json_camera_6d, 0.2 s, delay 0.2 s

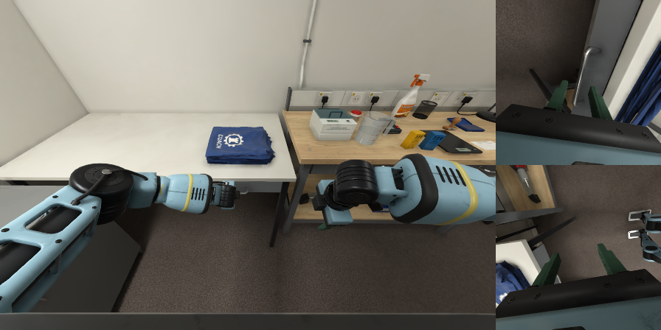R 220 151 509, 1 56 83, 1 83 -56, 70. L -77 133 753, -1 15 99, 1 -99 15, 40. Base. Head 0 42. Camera 1415, 0 -74 -67
{"right": {"position": [0.220, 0.151, 0.509], "rotation": [1.000, -0.015, 0.002, 0.013, 0.830, -0.558], "gripper": 0.070}, "left": {"position": [-0.077, 0.133, 0.753], "rotation": [-1.000, -0.011, -0.004, 0.010, -0.988, 0.153], "gripper": 0.040}, "base": [0.000, 0.000, 0.000], "head": [0.001, 0.732]}

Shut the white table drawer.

{"right": {"position": [0.220, 0.151, 0.509], "rotation": [1.000, -0.015, 0.002, 0.014, 0.830, -0.558], "gripper": 0.082}, "left": {"position": [-0.099, 0.139, 0.699], "rotation": [-1.000, -0.009, -0.003, 0.009, -0.988, 0.152], "gripper": 0.056}, "base": [0.000, 0.000, 0.000], "head": [-0.001, 0.732]}
